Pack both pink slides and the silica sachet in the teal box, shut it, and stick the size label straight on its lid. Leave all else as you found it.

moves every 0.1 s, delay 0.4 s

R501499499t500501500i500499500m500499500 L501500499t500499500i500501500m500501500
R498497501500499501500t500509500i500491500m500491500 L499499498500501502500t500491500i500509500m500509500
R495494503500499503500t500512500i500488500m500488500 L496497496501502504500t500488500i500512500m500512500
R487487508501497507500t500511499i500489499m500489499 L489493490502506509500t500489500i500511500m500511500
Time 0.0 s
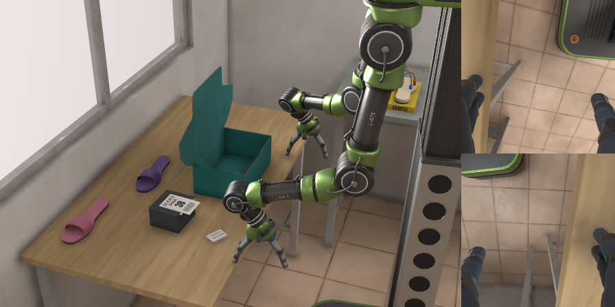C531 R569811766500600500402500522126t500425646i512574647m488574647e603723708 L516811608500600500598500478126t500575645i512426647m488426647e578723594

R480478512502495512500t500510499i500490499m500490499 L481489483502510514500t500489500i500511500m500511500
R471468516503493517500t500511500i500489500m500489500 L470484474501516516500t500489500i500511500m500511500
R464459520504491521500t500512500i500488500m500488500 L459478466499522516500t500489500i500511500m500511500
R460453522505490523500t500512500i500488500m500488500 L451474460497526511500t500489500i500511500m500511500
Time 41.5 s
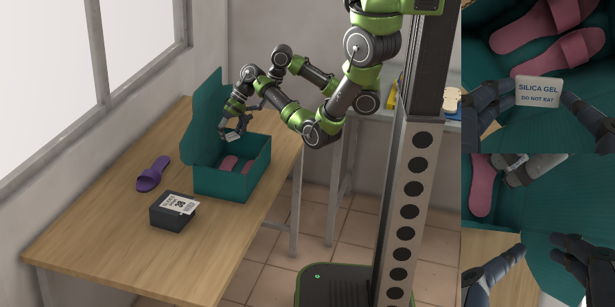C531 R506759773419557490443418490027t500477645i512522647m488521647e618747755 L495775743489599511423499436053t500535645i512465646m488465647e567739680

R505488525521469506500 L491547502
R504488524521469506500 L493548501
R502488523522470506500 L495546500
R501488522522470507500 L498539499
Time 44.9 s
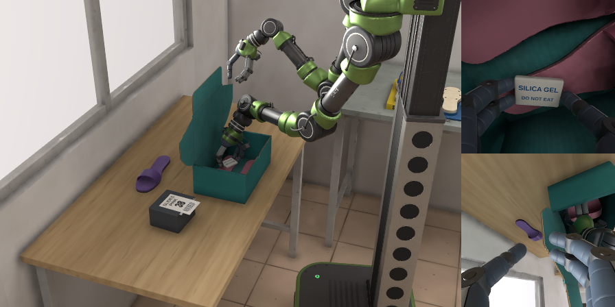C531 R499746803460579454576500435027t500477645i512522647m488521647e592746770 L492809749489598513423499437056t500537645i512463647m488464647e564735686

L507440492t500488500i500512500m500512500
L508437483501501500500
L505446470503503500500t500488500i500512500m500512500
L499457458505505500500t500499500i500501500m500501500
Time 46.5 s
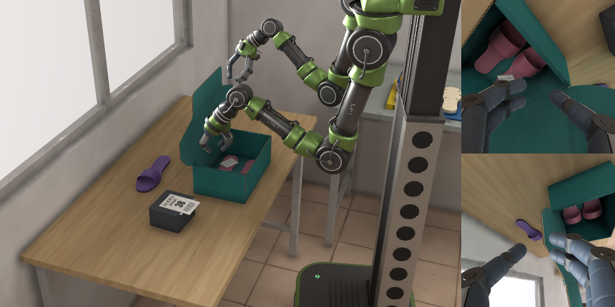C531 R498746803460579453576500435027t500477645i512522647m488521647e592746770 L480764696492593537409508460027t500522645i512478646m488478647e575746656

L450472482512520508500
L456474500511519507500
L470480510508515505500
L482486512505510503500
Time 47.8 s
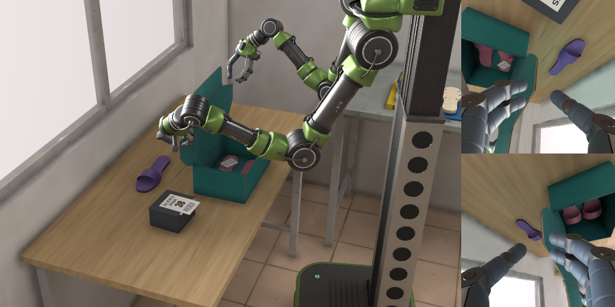C531 R499746803460579454576501435027t500477645i512522647m488521647e592746770 L451746677500579561400500501028t500523645i512478646m488478646e548737647

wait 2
R501502498 L501502501
R500506495 L502506504
R498513490 L504513510
R496519486499500499500t500504500i500495500m500495500 L505518514501501500500t500497500i500503500m500503500
R494524482t500505500m500494500 L507523518t500496500i500504500m500504500
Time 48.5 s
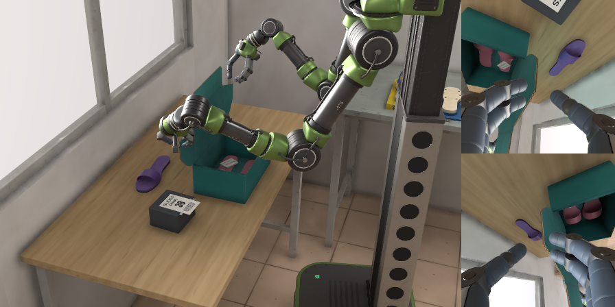C531 R498746803460579454576501435027t500477645i512522647m488521647e592746770 L452746677500579561400500501028t500523645i512478646m488478646e548737647

R494526481t500505500i500495500m500494500 L507525519i500504500m500504500
R495522483t500505500i500495500m500494500 L507522516t500496500i500504500m500504500
R497516488t500505500i500495500m500494500 L505515512t500496500i500504500m500504500
R499508493t500505500i500495500m500494500 L504509506t500496500i500504500m500504500
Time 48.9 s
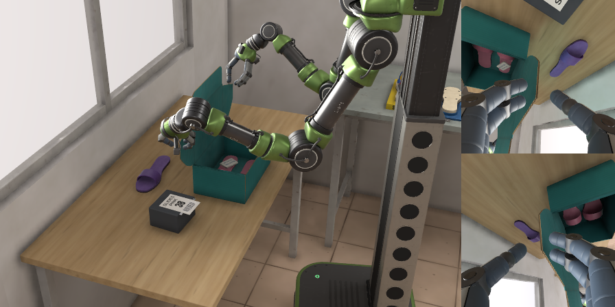C531 R498750800460579453576500435026t500478645i512521647m488521647e594746768 L452750680500579561400500501027t500523645i512479646m488478646e550738648

R499504496t500505500i500494500m500494500 L503505503t500496500i500504500m500504500
R500503497t500505500i500494500m500494499 L502503502t500496500i500504500m500504500
R501503497t500500499i500494500m500499499 L501502502500499500500t500496500i500504500m500504500
R503502497500502500500t500500499i500494499 L503501500500497500500t500496500i500504500m500504500
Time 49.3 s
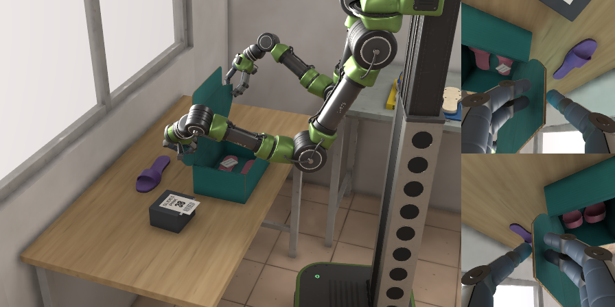C531 R495759794460579453576499435011t500485645i512514647m488512647e597747764 L454759686501579562400500502016t500517645i512484646m488484646e555740650

R506501496500505500500t500508497i500496498m500493498 L507500498500495499500t500496500i500504500m500504500
R511500494499511499500t500515494i500492495m500488495 L513499497500490499500t500501500i500504500m500505500
R517499490499516499500t500520491i500489494m500483493 L520499497500485498500i500505500m500499500
R522499484498522498500m500482492 L527499498500478497500t500496499i500501499m500502499
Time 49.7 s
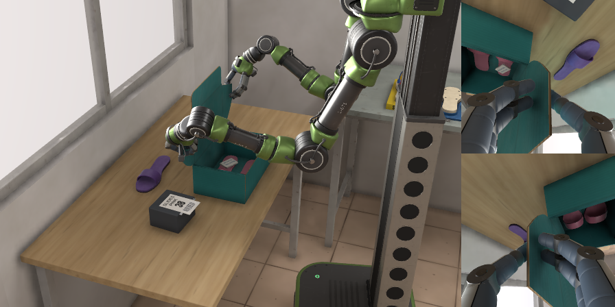C531 R495760793460579453576499435004t500488646i512508647m488509647e598747764 L455760687501579562400500501008t500513645i512488646m488488646e555740650

R525499478498527498500 L533500500501473497500t500488496i500506497m500507497
R524499474497530498500t500517492 L536500504502470497500t500482492i500509495m500512495
R523500470497532500500 L537500508503469498500t500481490i500511494m500515493
R521502466497532503500 L538502512504469500500t500483491i500509495
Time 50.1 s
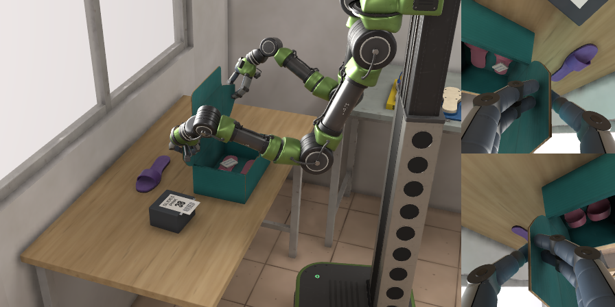C531 R499760791455579458566498425000t500491645i512503645m488509647e606748758 L459760686494579561401502487005t500514646i512494646m488490647e564743650

R520506463497531506500 L539506515506469503500t500484492i500510495
R518510462498530510500 L539510518508470507500
R515513461498529514500 L537513520511471509500i500511495
R512516462499527518500 L534517521513473512500
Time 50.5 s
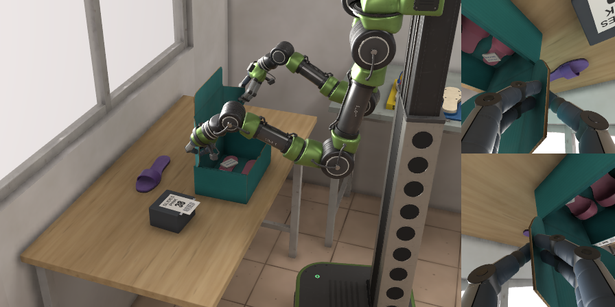C531 R506760784445579472540494408000t500491645i512503645m488508647e618747753 L469760687477578558410505457000t500509644i512496644m488492646e578746651

R510520465499525521500t500516492i500488494m500486493 L530520520514476514500
R509524471500519523500 L526525516515481518500i500513494m500511495
R510526477502513525500 L522528511514487521500
R510527485504507524500 L518529505512493521500t500485493i500515493m500510495
